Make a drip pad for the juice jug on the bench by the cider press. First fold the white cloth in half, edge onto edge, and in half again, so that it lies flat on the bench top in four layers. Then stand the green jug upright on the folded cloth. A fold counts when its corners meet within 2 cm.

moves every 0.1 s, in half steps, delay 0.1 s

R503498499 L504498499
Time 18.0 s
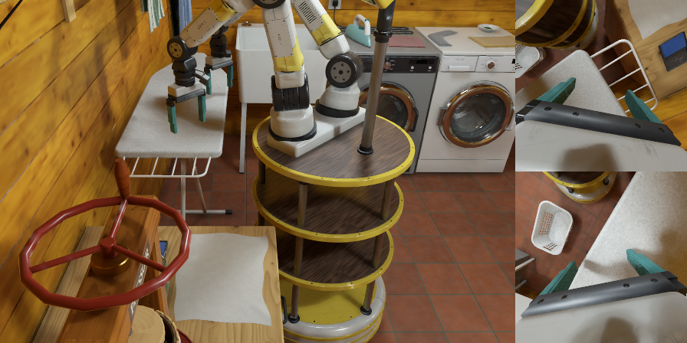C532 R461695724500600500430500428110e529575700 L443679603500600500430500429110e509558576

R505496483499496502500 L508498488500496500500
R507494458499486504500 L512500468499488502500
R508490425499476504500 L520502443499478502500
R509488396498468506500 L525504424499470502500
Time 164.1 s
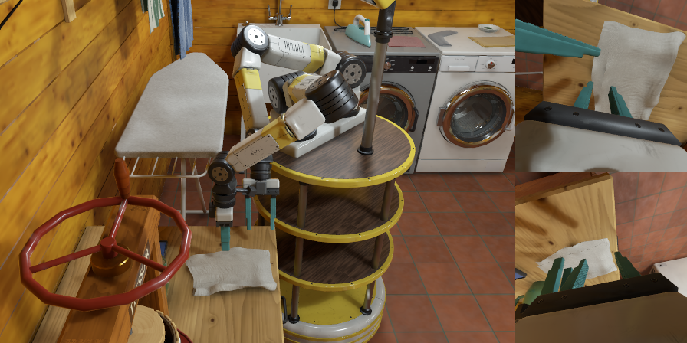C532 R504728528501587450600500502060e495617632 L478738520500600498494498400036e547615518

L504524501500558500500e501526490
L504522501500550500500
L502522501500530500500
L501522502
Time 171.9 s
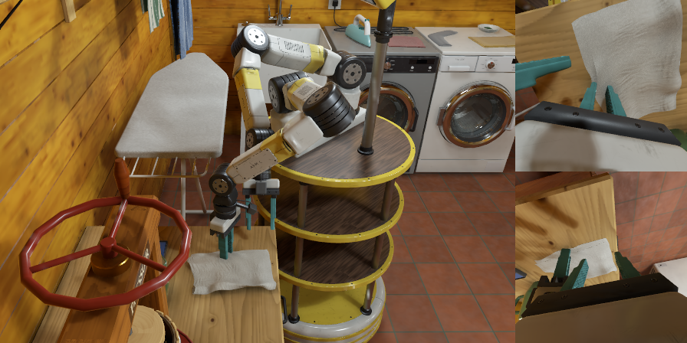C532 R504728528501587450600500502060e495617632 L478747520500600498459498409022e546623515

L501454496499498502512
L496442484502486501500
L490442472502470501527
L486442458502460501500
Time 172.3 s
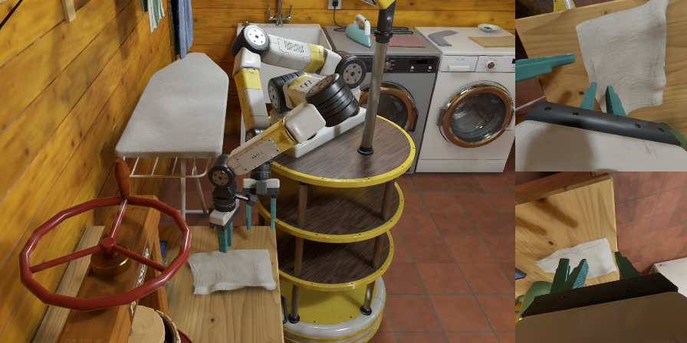C532 R504728528501587450600500502060e495617632 L477736517499600498470498405022e548615518

L485444454502458499538
L486450458502460499500
L488460465502466501500
L494476479502480501500
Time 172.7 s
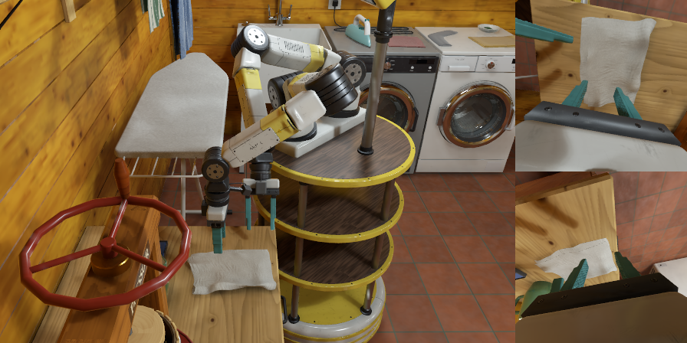C532 R504728528501587450600500502060e495617632 L474727509500600500496500400060e547611520

hold
hold
hold
hold
R501502498500496500500 L516498490500484500500
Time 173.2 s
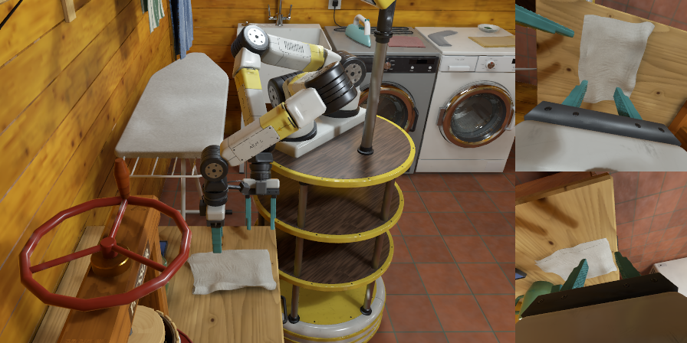C532 R504728528501587450600500502060e495617632 L473725507500600501502501400060e547610520

R500506494502492501500 L529496480500466500500
R500508492502490501500 L539494474501452498500e521496506
R500508492502490501500 L545492470501446498500
R499508491502488501500 L545492468502442499500
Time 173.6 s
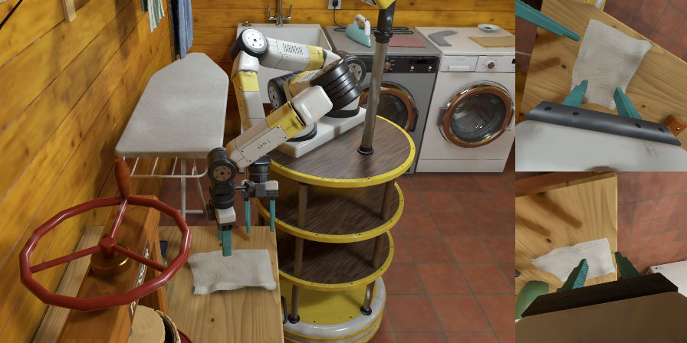C532 R504730526504587451600500508060e494621632 L479724502501600501529501404060e550608521

R499508491502488501497 L547494469502442499503
R499510491504488501500 L547496470502442499500
R499508491502488501500 L549500471501442498500
R499508491502488501500 L547504475501442498500
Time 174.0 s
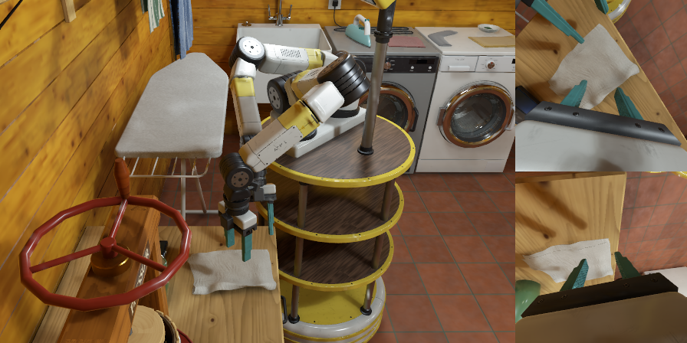C532 R504732524509588454598500518057e492629632 L491723494501600503572501430063e556606524

R498508493502488501500 L548508479502444499500
R500510492502488501500 L548514481502444499500
R499510491502488501500 L549520484502442499500
R499508491502490501500 L548524486501442498500
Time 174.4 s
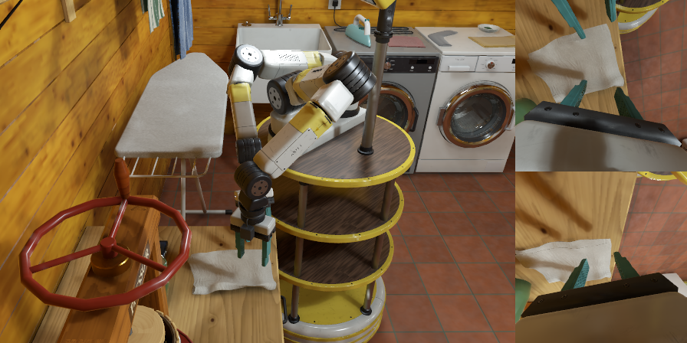C532 R503734522513589456596500528057e492635630 L501727490500600506595501468063e559605526

R500506494502490501500 L550524488501444496500
R500506494502490501500 L545522491502450499500
R499504496502494501500 L536518492502458499500e516512501
R501502498 L521510494500476500500
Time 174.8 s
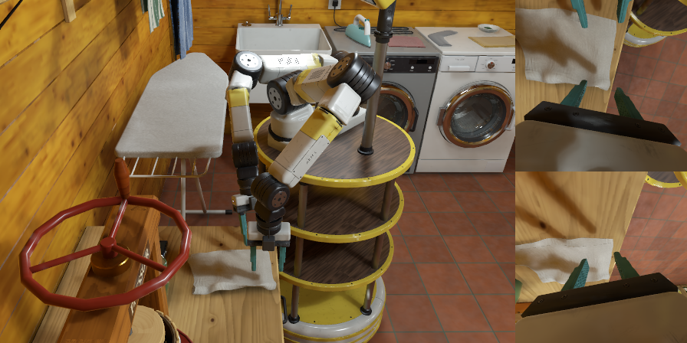C532 R502736520515590459594499534057e492639629 L510732487500600507600500506063e562607526

R500500500499498502500
hold
R502500501500500500500 L501498502
hold
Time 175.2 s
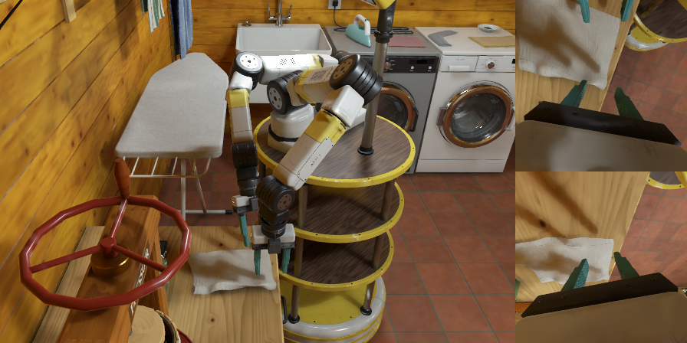C532 R502736520515590459594500534057e492639628 L511732487499600507600500509063e563607526

L502498501
R499508502 L500512500500500500496
R497524503499498504500 L499536502
R496532505 L497548503500500500494
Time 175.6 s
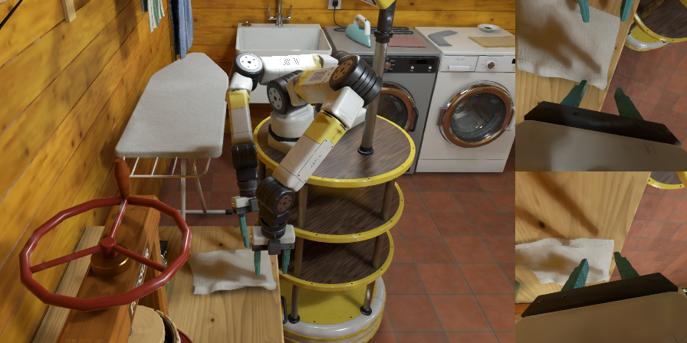C532 R502738520515590459594500534057e492639628 L511734487499600507600500509063e563608526

R499528504501498502500 L499542504
R499522502 L499532502
R502518501 L501526502
R499514502 L502522501
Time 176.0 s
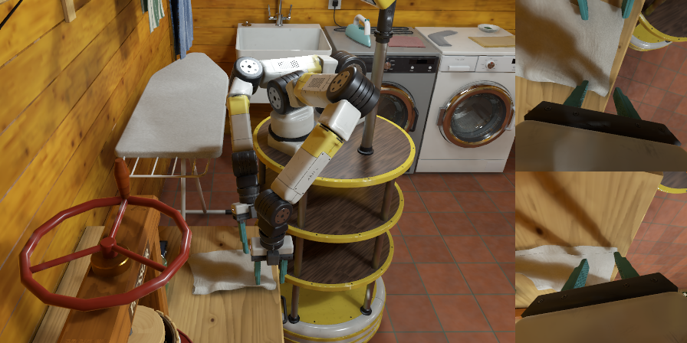C532 R502744520514590460593501536057e492643627 L510744488499600507600500509057e561615522

R501514502 L502520501
R502512501 L501516502
L499508502
hold
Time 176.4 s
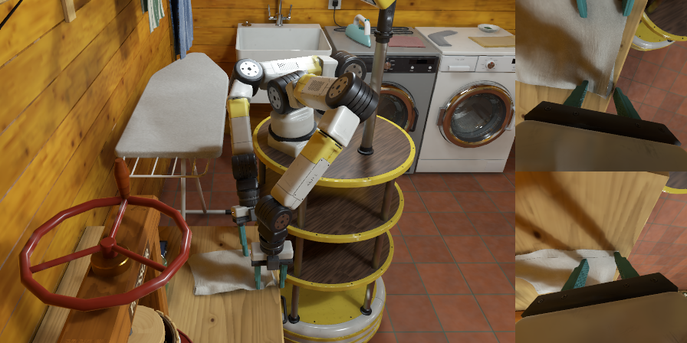C532 R501746521514590459593501536057e492644626 L511747488499600507600500509057e560617521

hold
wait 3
R500504500499500502490 L498500499500500500491
R496504499499500502490 L496500501500500500485
R494504498500500500490 L494500500
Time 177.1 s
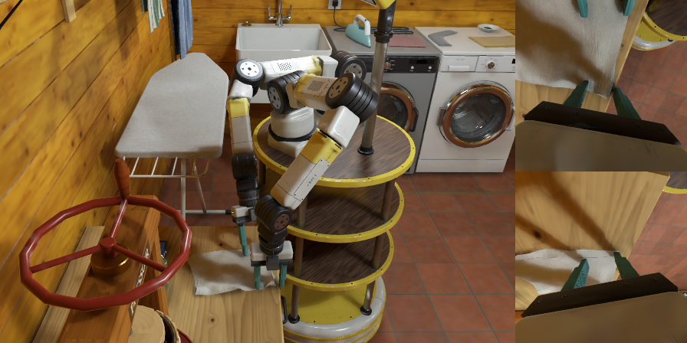C532 R501746520514590459593502536051e492644626 L510747488499600507600500509057e560617521

R494504498500500500490 L494500500500500500478
R494504498499500502490 L494500500
R494504498499500502490 L496500501501500498497
R494504500500500500490 L494500500
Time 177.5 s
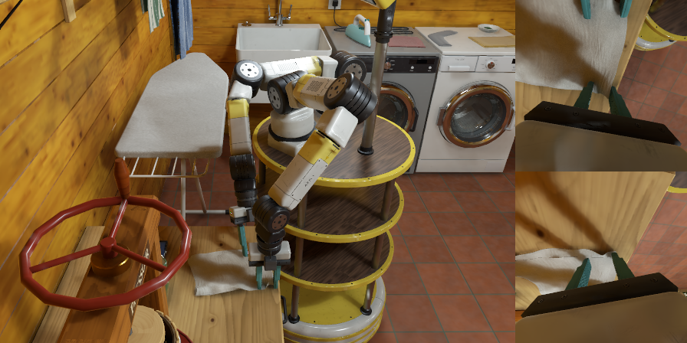C532 R500746520514590459593502536038e492645626 L508747487500600507600500509032e559617521

R494504500500500500494 L494500500500500500500
hold
hold
L499500502
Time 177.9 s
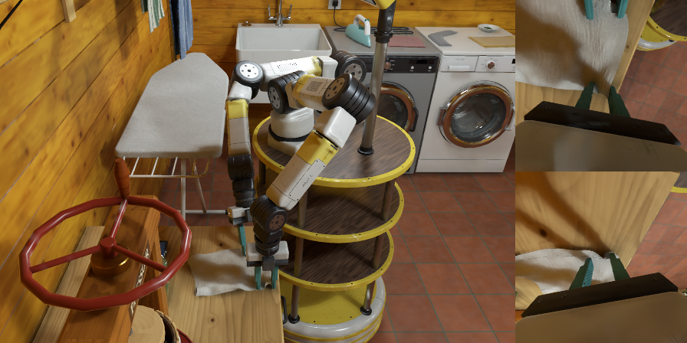C532 R499746519514590459593502536037e492646626 L508747487500600507600500509032e558617520

hold
hold
hold
hold
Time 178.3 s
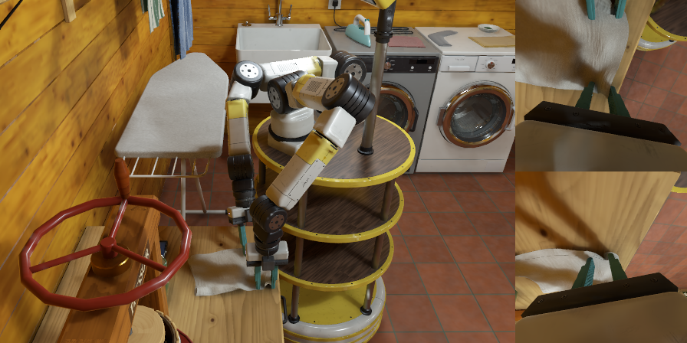C532 R499746519514590459593502536032e492646626 L507747487500600507600500509032e558617520

hold
R498504499500500500490 L498500501500500500490
R494504498500500500490 L494500500500500500490
R492504498500500500490 L492500500500500500490
R492504500 L492500500
R496504501502500501490 L491500501500500500490
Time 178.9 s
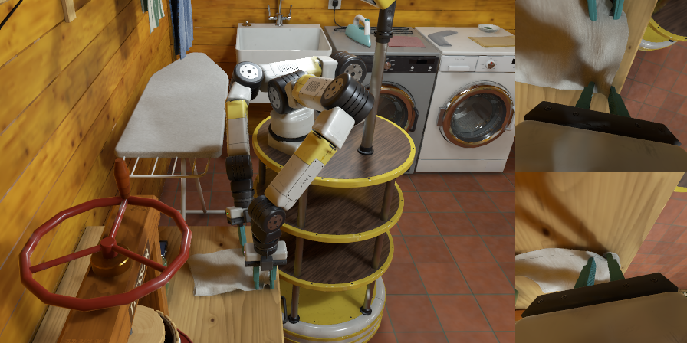C532 R497746519514590459593502536022e492647626 L506747487500600507600500509028e557617520

R494504498502500501490 L493500502500500500490
R494504498500500500494 L494500500500500500491
R494504498500500500494 L494500500500500500494
hold
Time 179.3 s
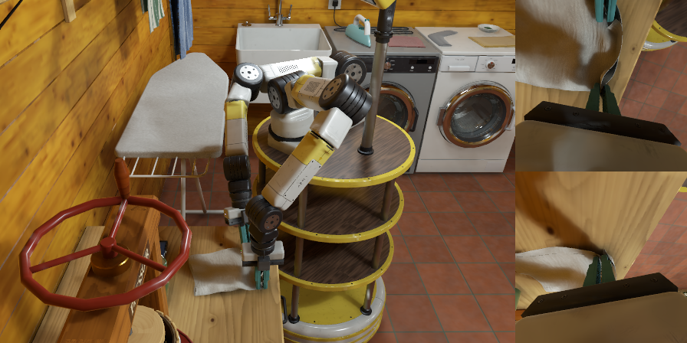C532 R495746518514590459593502536004e492648626 L504747487500600507600500509003e556618519

hold
L500500500
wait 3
R500486500500500500497 L500480500500500500497
R500466500 L499458502
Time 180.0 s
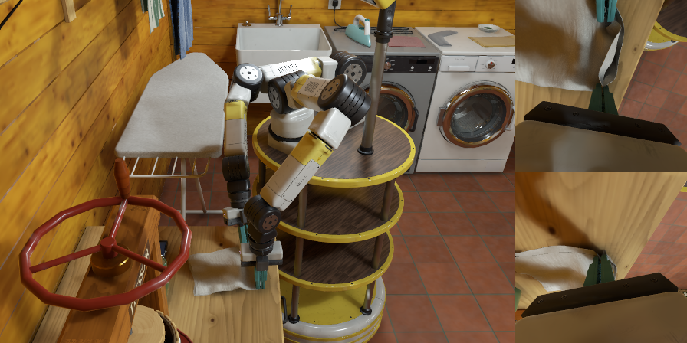C532 R495746518514590459593501536003e492647626 L504747487500600507600500509003e556617520

R500452500501500498500e498482508 L498446501
R498450501501502498500e497484510 L494446500500500500504
R489450501499506498500 L485448500
R485452500499510498504 L475452499
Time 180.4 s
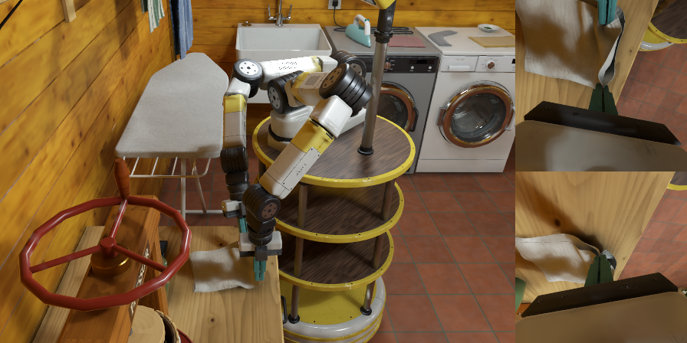C532 R494736518515590459594500535002e492642628 L502736487500600507600500509002e556609523

R478454497498514499500 L468458496500498500500
R472458496498516499500 L459464496
R463468497498520499500 L457476497
R461482496496522499500 L459488496
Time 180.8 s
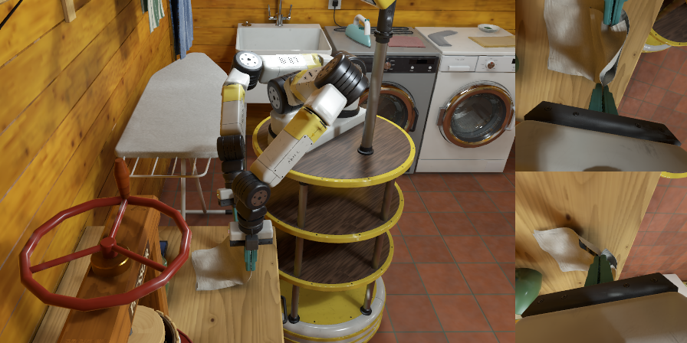C532 R489727517511589456597500524002e492636629 L494727486500600507600499510002e551606523

R476492497498514501500 L474494496
hold
R502498501500502500500 L502498501499498502500
hold
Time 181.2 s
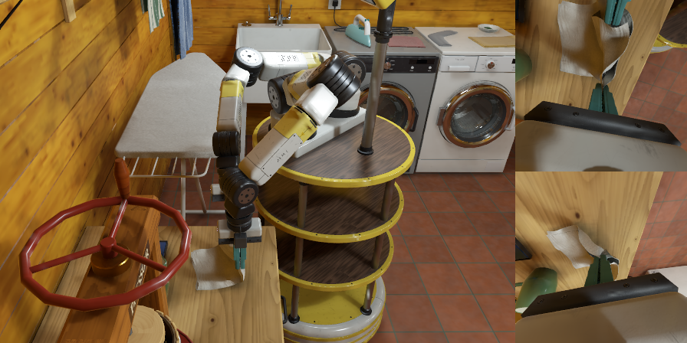C532 R484725517507589454599500516002e492635630 L490726485500600507600500510002e549606522

hold
hold
R505508504500500485500 L502506501501500484500
R506516506501500469500 L502512501501500469500
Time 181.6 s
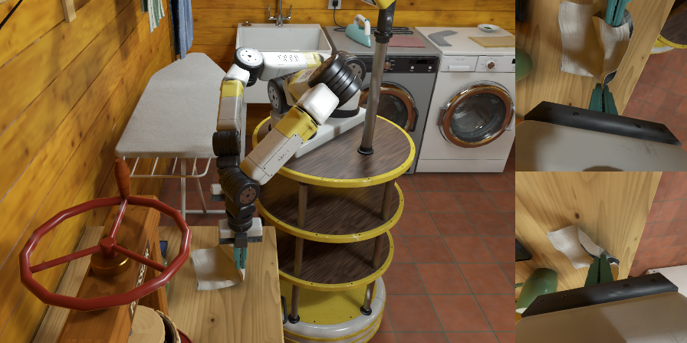C532 R484725517508589454599499516002e491637630 L490727486501600507599499511002e546607521

R505518506499500462500 L500512500501500463500
R509516505499500462500 L502510501499500462500
R509516505500500465500 L502512501499500462500e424542481
R507514504500500466500 L502510501500500465500e439554479
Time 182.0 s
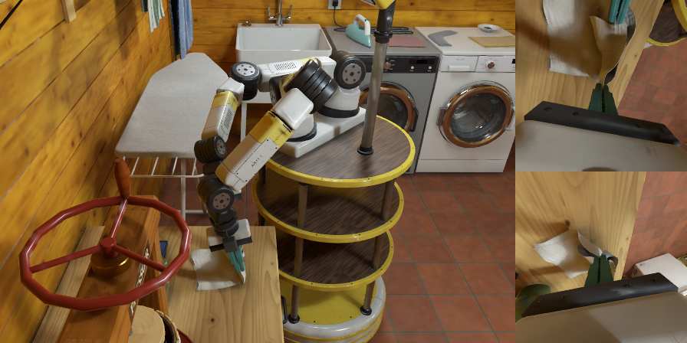C532 R485729518530584455596475515002e491650630 L490729486524597508596475510002e532609519

R505508504500500479500 L502506501500500479500e462538486
hold
R504498501
L502498501500502500500
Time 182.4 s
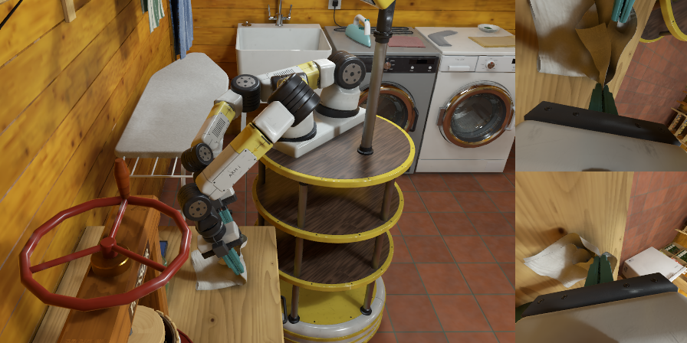C532 R486731518543578455590459515002e492658627 L490731485540591508591459511002e524616516

hold
hold
hold
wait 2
R504500499499500502500
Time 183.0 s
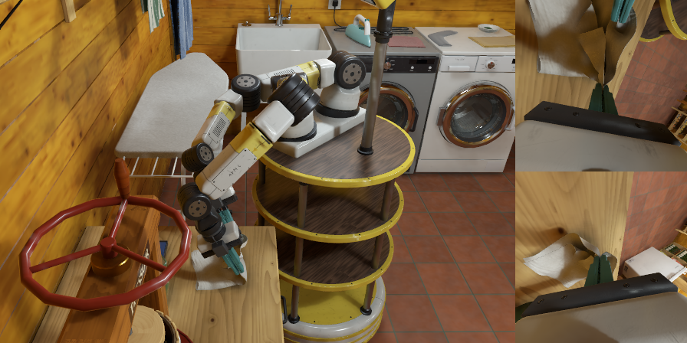C532 R486731518543578455590460515002e492658627 L490731485540591507591459510002e524616516

R515508498497502518500
R525514499493506536500e481454540
R530512499491508543500e485434535
R529510501490506539533e497424510
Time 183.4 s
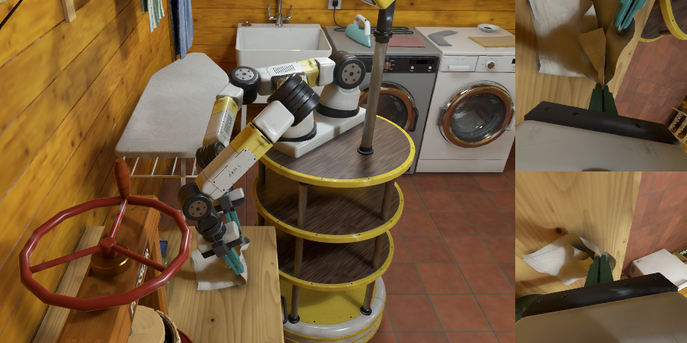C532 R490734518523584450597481513002e489648634 L490731485540591507591459510002e524616516

R521504500493502523500e503446497
R510496501498500508540e503480497
R502494501500500500540e501498498
R502490501500500500538e501500498
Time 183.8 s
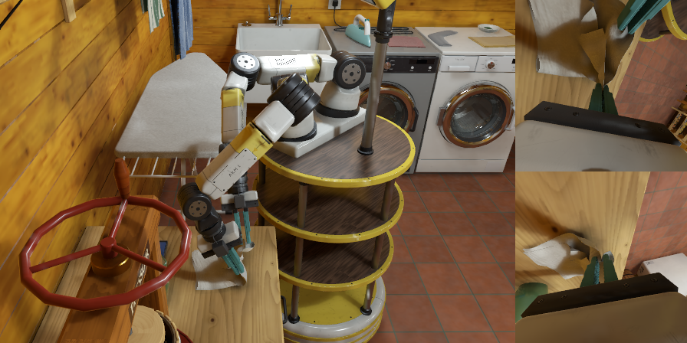C532 R493734518514584447599491512034e490641634 L490731485540591507591459510002e524616516

R502488501e500498500
R500484500499500502500e499492502
R496482505491504508500e498474514
R493480510481506515500
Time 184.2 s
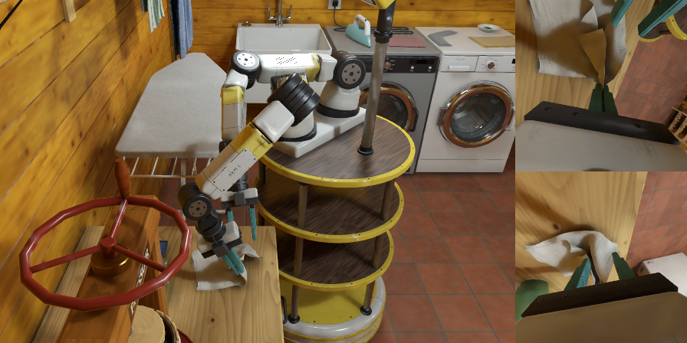C532 R492731518511583445599494511050e490637635 L490731485540591507591459510002e524616516

R492478512475508520500e510426509
R495484515478506516500e511440505
R498496512484502512500e492500525
R493504508484504510500e475556549
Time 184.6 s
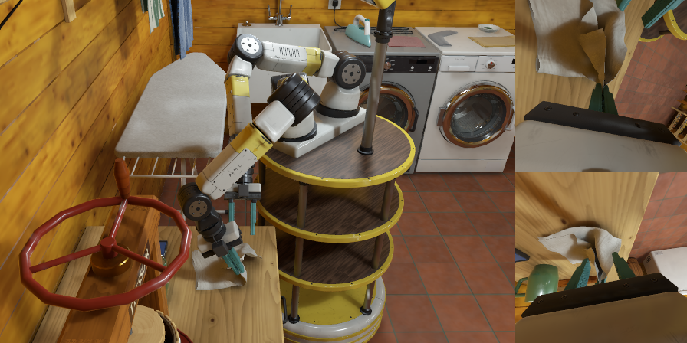C532 R490728521500574433599508508050e490628639 L490731485540591507591459510002e524616516

R488504507484504510500e473584561
R486500506484504510500
R486498506484504510500
R489498503489504509500
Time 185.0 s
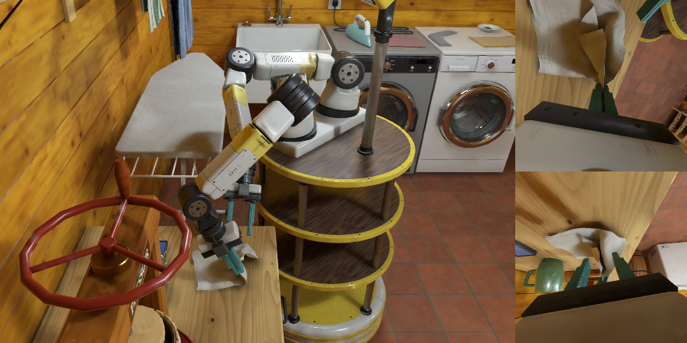C532 R487729522493565425599515503050e485646652 L490731485540591507591459510002e524616516

R496498501
hold
hold
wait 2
R495508482498500514494
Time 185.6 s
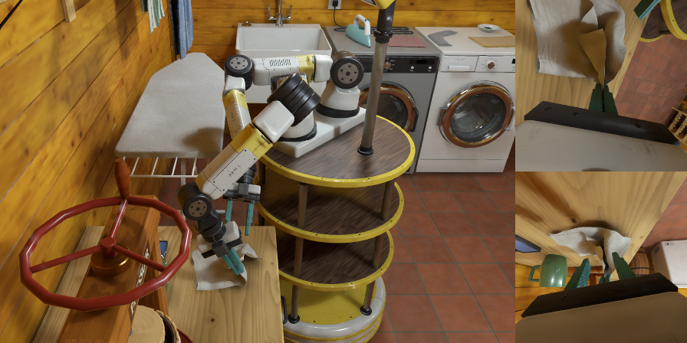C532 R486728522491564424599517502050e485650654 L490731485540591507591459510002e524616516

R488516463498500527500
R489518461501500525500
R491516468499500516500
R495514475499500510500
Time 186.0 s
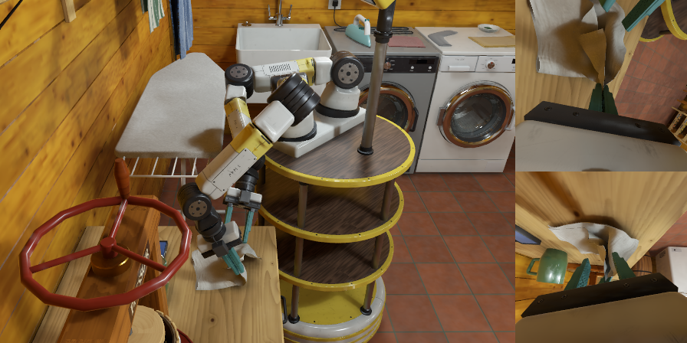C532 R484731516482562423595530502050e486657650 L490731485540591507591459510002e524616516

R496514480499502504496
R498514480
R497514482500500500500
R499508489
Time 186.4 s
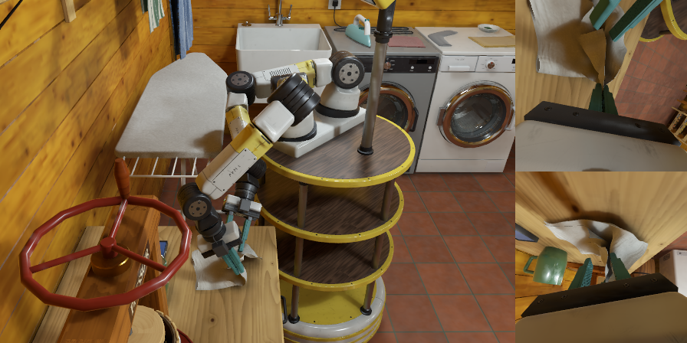C532 R483735511479560423594534502040e488662644 L490731485540591507591459510002e524616516

hold
hold
hold
hold
R495500496
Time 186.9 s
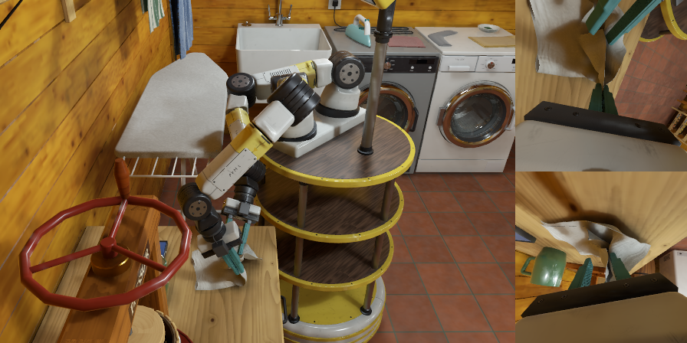C532 R482736510480560423594534502040e488663643 L490731485540591507591459510002e524616516

R490502493
R487504488
R485506487501500498496
R489508488496498484500
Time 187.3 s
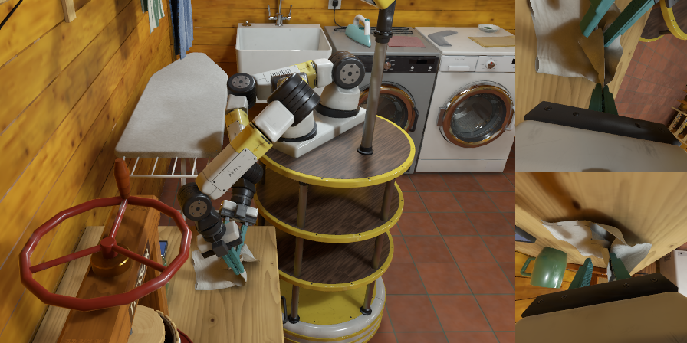C532 R480737507480561423594534502040e488662642 L490731485540591507591459510002e524616516

R493508489494498473500
R494504494496500480500
R499500498498500493500
hold
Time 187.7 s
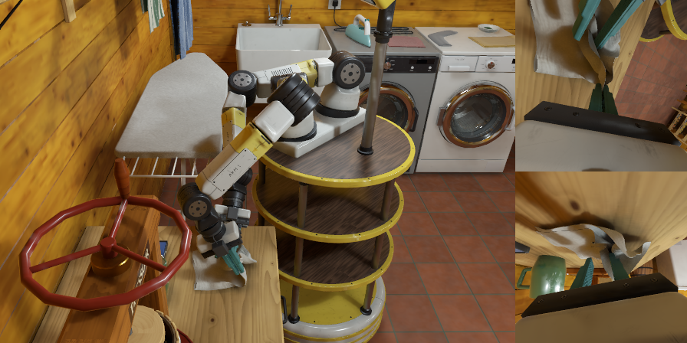C532 R478739506489561421598520502036e489658638 L490731485540591507591459510002e524616516

R502498501499500502464
hold
R502498501500500500500
hold
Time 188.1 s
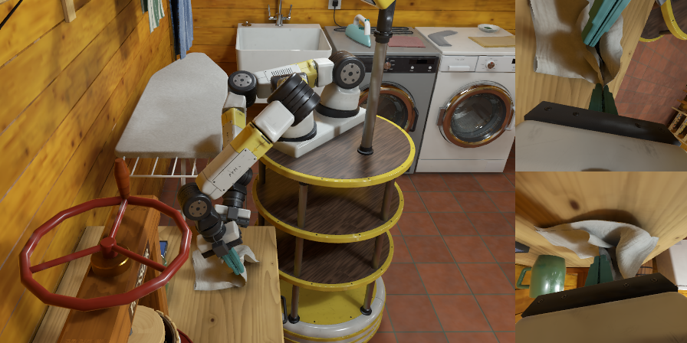C532 R478738505489560421598521502001e488659638 L490731485540591507591459510002e524616516

hold
hold
hold
R506484508507500496500 L499498502501500502500
R509468517514502490500 L498498501501498504500
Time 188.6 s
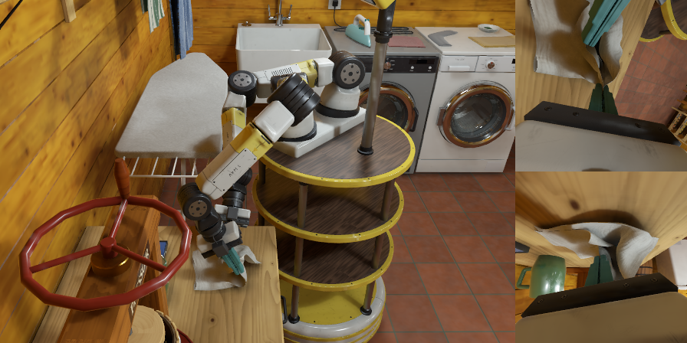C532 R478738506489561421598520502001e489654637 L489731486540591507591460510002e524616516

R511462520519502487500e528348435 L496496501
R512470521519502487500e566320395 L494496500499500504500
R510478516516502490500e602332366 L496496501
R504472514513502491500e623368364 L499498502501500504500
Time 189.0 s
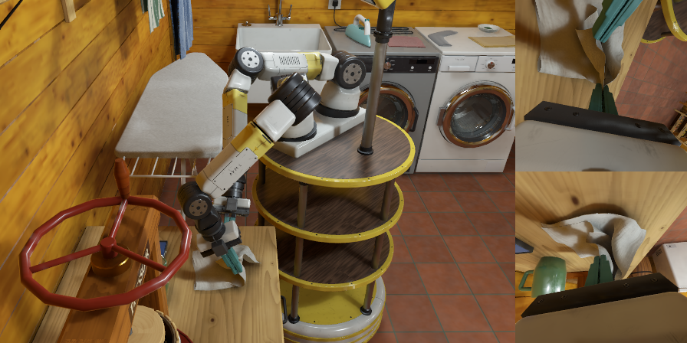C532 R480732509493570428599512502001e494630626 L488730486538592508592462510002e525615516

R491458508510504495500e614404387 L498498501
R500458506511502493500
R505474516516502490500 L498496501499500504500
R505472518520500489500 L496496501
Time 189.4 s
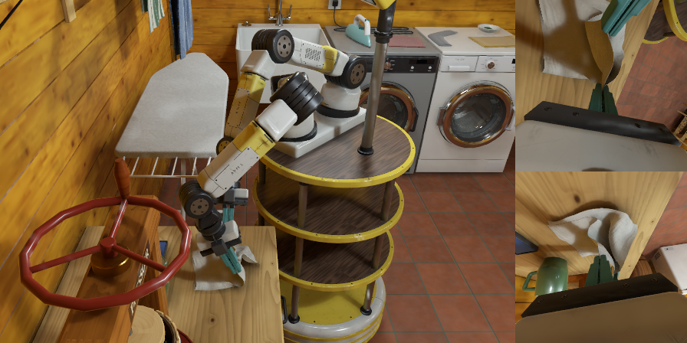C532 R480725512498577436600505502001e518607603 L487730486535593508593464510002e526615517

R506478514515500492500
R504492507507502496500 L499500502501500502500
hold
L502498501500500500500
